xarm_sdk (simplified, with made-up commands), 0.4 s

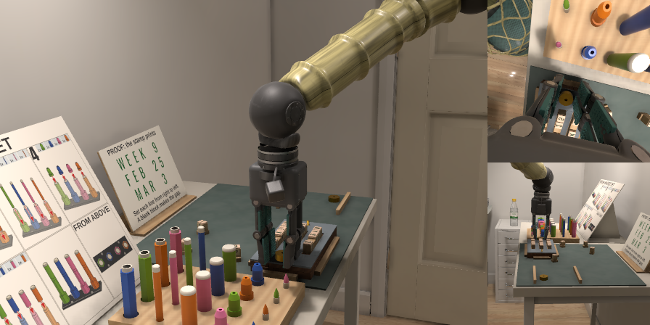R 543 199 829, 0 0 -100, 80 60 0, 29. Camera -220 688 1236, 84 -47 -27, -49 -87 -3
arm.set_servo_cartesian([543.1, 199.3, 829.3, -179.8, 0.0, 126.9])
arm.set_gripper_position(220)

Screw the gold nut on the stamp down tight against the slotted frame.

arm.set_servo_cartesian([537.2, 188.9, 829.2, -180.1, -0.1, 174.5])
